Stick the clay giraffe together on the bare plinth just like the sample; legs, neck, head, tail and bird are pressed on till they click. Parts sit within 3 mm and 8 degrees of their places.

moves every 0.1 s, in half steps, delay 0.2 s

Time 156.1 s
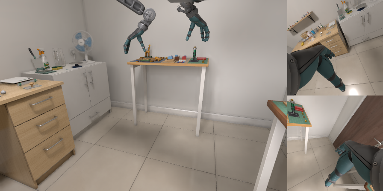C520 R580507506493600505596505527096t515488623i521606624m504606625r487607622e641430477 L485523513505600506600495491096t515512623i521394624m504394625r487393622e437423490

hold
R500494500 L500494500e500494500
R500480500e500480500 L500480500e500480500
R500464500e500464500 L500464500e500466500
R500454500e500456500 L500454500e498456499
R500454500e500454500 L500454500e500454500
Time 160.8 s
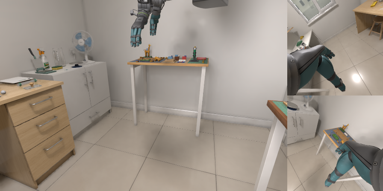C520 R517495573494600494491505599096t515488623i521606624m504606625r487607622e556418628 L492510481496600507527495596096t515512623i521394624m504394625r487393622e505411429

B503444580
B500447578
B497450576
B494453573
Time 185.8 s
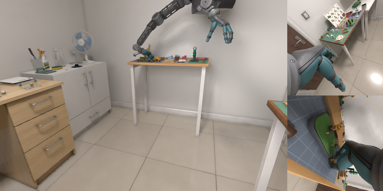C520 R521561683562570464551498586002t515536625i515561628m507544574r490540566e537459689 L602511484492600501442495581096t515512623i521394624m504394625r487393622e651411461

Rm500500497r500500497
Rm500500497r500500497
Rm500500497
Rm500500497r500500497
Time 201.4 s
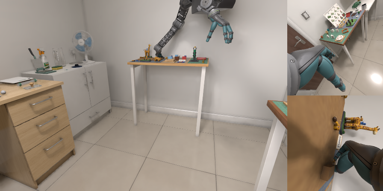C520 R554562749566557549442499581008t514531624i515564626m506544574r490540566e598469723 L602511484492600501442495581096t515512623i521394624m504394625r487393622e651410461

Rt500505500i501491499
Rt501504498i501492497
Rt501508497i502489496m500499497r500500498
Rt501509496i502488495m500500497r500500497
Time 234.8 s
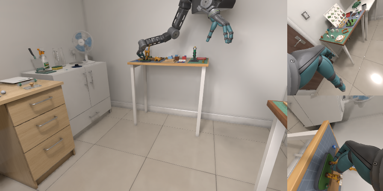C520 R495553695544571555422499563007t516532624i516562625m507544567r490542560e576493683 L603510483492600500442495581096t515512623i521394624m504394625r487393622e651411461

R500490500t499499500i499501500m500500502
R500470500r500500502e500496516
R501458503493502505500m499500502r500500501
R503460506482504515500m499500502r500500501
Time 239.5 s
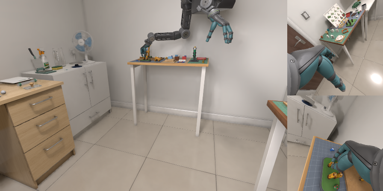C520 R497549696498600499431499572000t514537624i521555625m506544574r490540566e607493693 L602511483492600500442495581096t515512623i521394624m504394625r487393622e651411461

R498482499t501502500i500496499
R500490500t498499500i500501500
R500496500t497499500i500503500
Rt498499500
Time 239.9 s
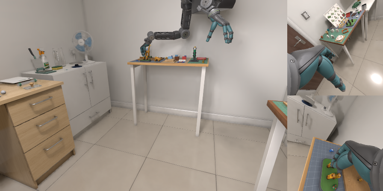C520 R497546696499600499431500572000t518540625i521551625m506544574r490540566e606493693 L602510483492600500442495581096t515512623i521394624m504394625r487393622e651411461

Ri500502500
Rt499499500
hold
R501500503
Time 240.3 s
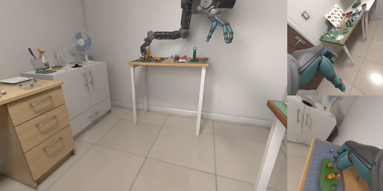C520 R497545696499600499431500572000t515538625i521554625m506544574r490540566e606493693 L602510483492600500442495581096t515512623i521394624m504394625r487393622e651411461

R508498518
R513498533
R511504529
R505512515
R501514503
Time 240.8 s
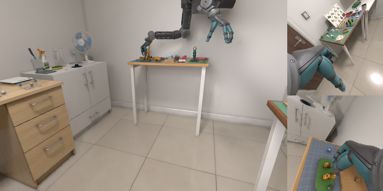C520 R499545701499600499431500572000t515538625i521554625m506544574r490540566e608492695 L603511483492600501442495581096t515512623i521394624m504394625r487393622e651411461

R502514501
R502512501
R504510500
R507512499
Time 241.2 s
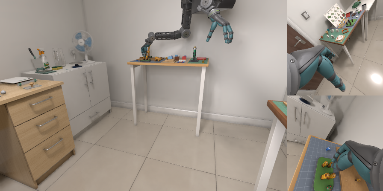C520 R499548702499600499431500572000t515538625i521554625m506544574r490540566e608492695 L602510483492600500442495581096t515512623i521394624m504394625r487393622e651411461

R510518499t500501499
R512522500501500498500t501501499
R514524499t501502499i500501501
Ri500502502
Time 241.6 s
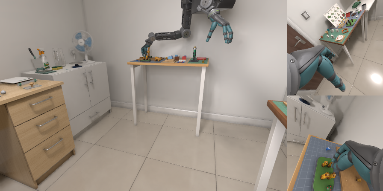C520 R499549702498600499431499572000t515537624i521554625m506544574r490540566e609492695 L602511484492600501442495581096t515512623i521394624m504394625r487393622e651411461

Rt501504500i501503502
R510514499e499498506
R504506498
R499498497
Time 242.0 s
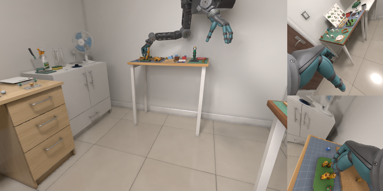C520 R500549702498600500431498572000t515537624i521553626m506544574r490540566e610492695 L602511483492600501442495581096t515512623i521394624m504394625r487393622e651411461

R497490498t499500500i499501499
R497484498i499504500
R497482501t498498499i499502499
R499488502t499499500i500499500
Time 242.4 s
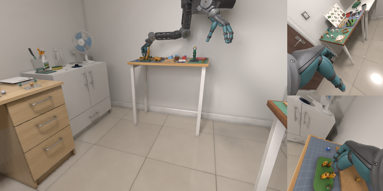C520 R500547702499600500431500572000t515539625i521555626m506544574r490540566e609492696 L603510483492600500442495581096t515512623i521394624m504394625r487393622e651411461

R500496500
Rt501500500
hold
hold
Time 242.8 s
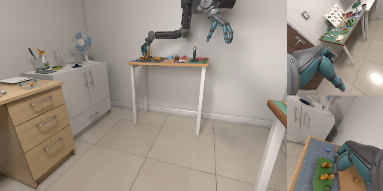C520 R499545702499600500431500572000t514538624i521555626m506544574r490540566e608492696 L602510483492600501442495581096t515512623i521394624m504394625r487393622e651411461

R506490497
R516484493
R530488487
R540496482502498501500
R535506483
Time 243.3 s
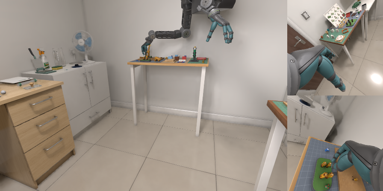C520 R501544701499600500431500572000t515538624i521554626m506544574r490540566e610492696 L602510483492600500442495581096t515512623i521394624m504394625r487393622e651411461

R522512490500500500500
R509510496
R503510499
R502510501
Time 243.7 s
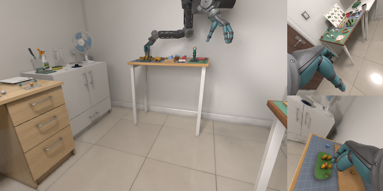C520 R508544698499600501430499572000t515538624i521554626m506544574r490540566e617491695 L603510483492600500442495581096t515512623i521394624m504394625r487393622e651411461

R504510500
R507514499
R509518500t500501501
R512520500i500500499
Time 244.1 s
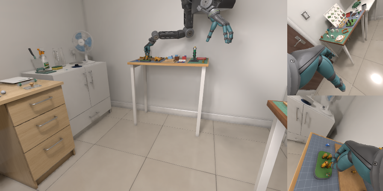C520 R508546698499600500430499572000t515538624i521554626m506544574r490540566e617491695 L602510483492600500442495581096t515512623i521394624m504394625r487393622e651411461

R513522501t500502501i500501500
R513524501i501501500
R511522501t501502499
R506514501e497498505
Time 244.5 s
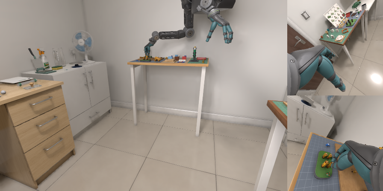C520 R508546698497600500430498572000t515538625i521555625m506544574r490540566e618491694 L602511483492600501442495581096t515512623i521394624m504394625r487393622e651411461

R503506499
R498498499t500499500i499499501
R496490500t499498500i498498501
R496484500i498497500
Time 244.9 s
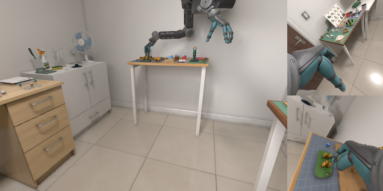C520 R509546698498600500430499572000t516539624i522555625m506544574r490540566e618491695 L602511483492600501442495581096t515512623i521394624m504394625r487393622e651411461

R497482501t499499500
R500488500t500501500i500500499
Ri501501500
Ri501502500
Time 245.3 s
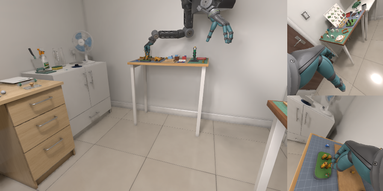C520 R508543698499600500430499572000t515537624i520553626m506544574r490540566e617491696 L602510483492600500442495581096t515512623i521394624m504394625r487393622e651411461

hold
hold
R492498482
R485498466
R487506470
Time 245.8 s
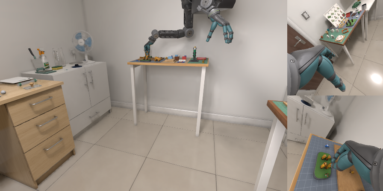C520 R508543698499600500430499572000t515538624i521554625m506544574r490540566e617491696 L602510483492600500442495581096t515512623i521394624m504394625r487393622e651411461

R496514486
R499516497
R500514500
R502510501
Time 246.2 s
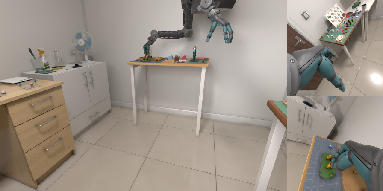C520 R506544692499600500430499572000t515538624i521554625m506544574r490540566e614492693 L602510483492600500442495581096t515512623i521394624m504394625r487393622e651411461

R506510501
R508514502
R509516500
R512520500t501500500
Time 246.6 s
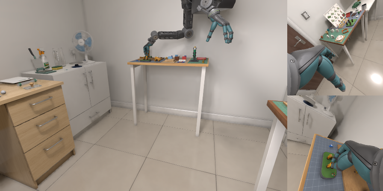C520 R506546693499600500430499572000t515538624i521554625m506544574r490540566e615493692 L602510483492600500442495581096t515512623i521394624m504394625r487393622e651410461

R513522501i501501500
R513522501
Rt500501499i501502501
R509514500
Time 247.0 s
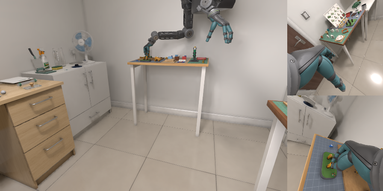C520 R506546693497600500430498572000t515538625i521554625m506544574r490540566e616492692 L602511483492600501442495581096t515512623i521394624m504394625r487393622e651410461

R505506499e494500506
R501498498t499500500i499500500
R498490499t498501501i498500500
R497484498i497499500
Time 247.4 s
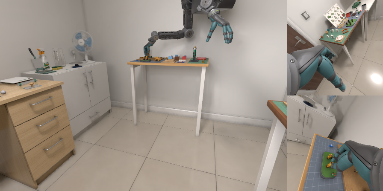C520 R506546693498600500430499572000t516538624i522555626m506544574r490540566e615492693 L602511483492600500442495581096t515512623i521394624m504394625r487393622e651411461

R498482499t500500501
Rt501500500i500499500
R500496500
Ri501500500
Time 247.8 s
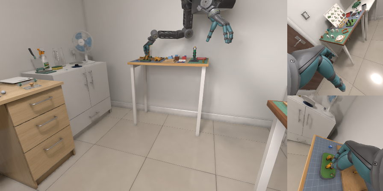C520 R506543692499600500430499572000t514538625i519554626m506544574r490540566e614492693 L602510483492600500442495581096t515512623i521394624m504394625r487393622e651411461

Ri501500500
hold
hold
R500488500
R500476500
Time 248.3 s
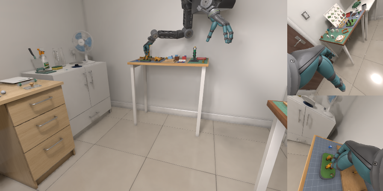C520 R506543692499600500430499572000t515538625i521554626m506544574r490540566e614492693 L602510483492600500442495581096t515512623i521394624m504394625r487393622e651411461

R500480500
hold
hold
hold
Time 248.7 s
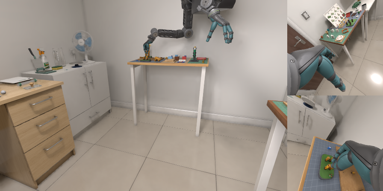C520 R506539692499600500430499572000t515538625i521554626m506544574r490540566e614492694 L602510483492600500442495581096t515512623i521394624m504394625r487393622e651411461

R499500502e496490519
Re489476547
Re483468562
Re479464564
Re476458562
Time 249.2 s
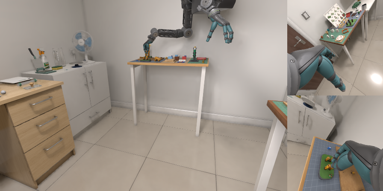C520 R506539692499600500430499572000t515538625i521554626m506544574r490540566e613490698 L603510483492600500442495581096t515512623i521394624m504394625r487393622e651411461

R498498499e472456558
Re469454554
Re469454551
Re467454546
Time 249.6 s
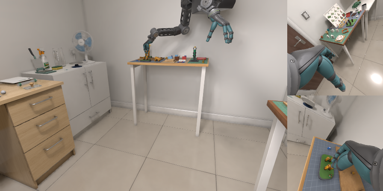C520 R506539692499600501430499572000t515538625i521554626m506544574r490540566e608481712 L602510483492600501442495581096t515512623i521394624m504394625r487393622e651411461

Re476468530
hold
hold
hold
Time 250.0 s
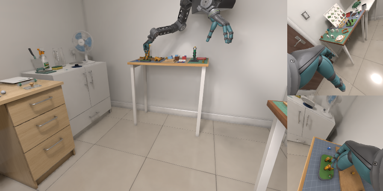C520 R506539692499600501430499572000t515538625i521554626m506544574r490540566e601472721 L602511483492600501442495581096t515512623i521394624m504394625r487393622e651411461

hold
R511502497499510506500t500491500i495509500
R526506494498520512500t500479500i496521500
R543510490496528519500t500478500i497524500
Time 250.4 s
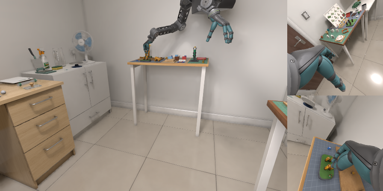C520 R506539692499600500430499572000t515538625i521554626m506544574r490540566e601472721 L602510483492600500442495581096t515512623i521394624m504394625r487393622e651411461

R548510488496534523500i498517500
R552512486497538526500e559526462
R552512486497538526500e555524460
R552512486498538524500e555524456
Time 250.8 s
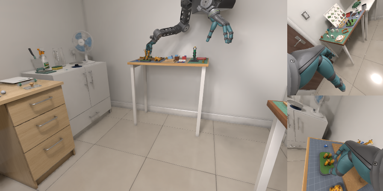C520 R513541691486599499446494584029t515517625i517577626m506544574r490540566e612477716 L602510483492600500442495581096t515512623i521394624m504394625r487393622e651411461

R552512486496538523500t500499500e554522450
R553512484495538525500e552518449
R551512483497538526500e548516449
R550514485498538524500
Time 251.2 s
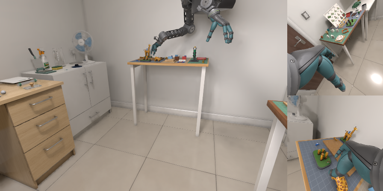C520 R524543688468595502474489596032t515515625i516579626m506544574r490540566e624482707 L603510483492600500442495581096t515512623i521394624m504394625r487393622e651411461

R550514485498538524500
R551512483495538525500
R551512483495538525500e535506451
R550514485498538524500e518504473
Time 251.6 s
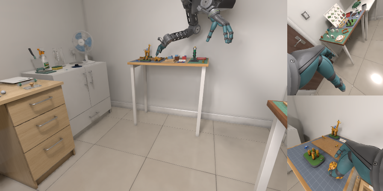C520 R534545685452587511505490599032t515514625i516579626m506544574r490540566e634485695 L602510483492600500442495581096t515512623i521394624m504394625r487393622e651411461

R546512485499536522500e512504479
R536508489496528519500e514502476
R527508490498520512500e514502476
R514504496499512506500
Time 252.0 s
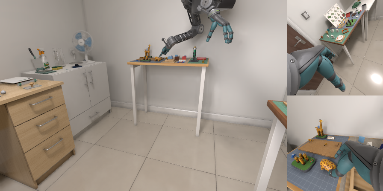C520 R544547682442578523533497594032t515514625i516579626m506544574r490540566e640486688 L602511483492600500442495581096t515512623i521394624m504394625r487393622e651411461

R504502498
R500500500499502502500
hold
hold
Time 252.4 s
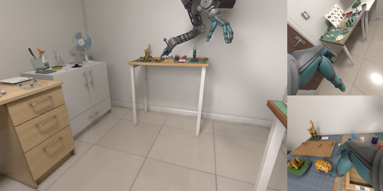C520 R548548681440575528542501591032t515514625i516579626m506544574r490540566e642486684 L602510483492600500442495581096t515512623i521394624m504394625r487393622e651411461

hold
hold
R486512508502498501500
R469522517501498503500
R460528518501498503500
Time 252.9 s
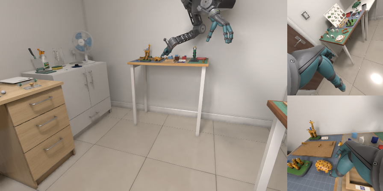C520 R548549681439575528543501590032t515514625i516579626m506544574r490540566e642486684 L603510483492600500442495581096t515512623i521394624m504394625r487393622e651411461

R462530518
R470526515
R478518510
R488508505
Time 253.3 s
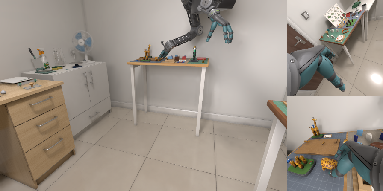C520 R540555685438573528542501591032t515514625i516579626m506544574r490540566e636489684 L603510483492600500442495581096t515512623i521394624m504394625r487393622e651411461

R497502501
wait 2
Rt500505500i499495500
hold
Rt500505500i500494500
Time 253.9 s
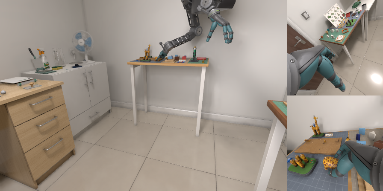C520 R537556686438573527542501591032t515514625i516579626m506544574r490540566e634491683 L603510483492600500442495581096t515512623i521394624m504394625r487393622e651411461

Rt500505500i500493500
Rt500505500i500493500
Rt500505500i500493500
Rt500503499i500495499
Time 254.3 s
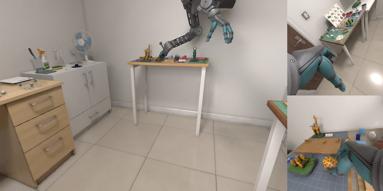C520 R537556686438573527542501591024t515520625i515573626m506544574r490540566e634491683 L603510483492600500442495581096t515512623i521394624m504394625r487393622e651411461

Rt500508498i501491497m500500498r500500498
Rt501511498i502489497m500500497r500500497
Rt501511498m500500497
Rt501512498i501490498m500500497r500500497
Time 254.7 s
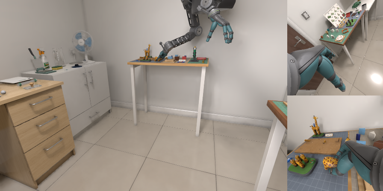C520 R538556686438574527542501591022t515520625i515570626m506544574r490540565e634491683 L602510483492600500442495581096t515512623i521394624m504394625r487393622e651411461

Rm500500497r500500497
Rm500500497
R500496500m500500497r500500497
R498482499e502496508
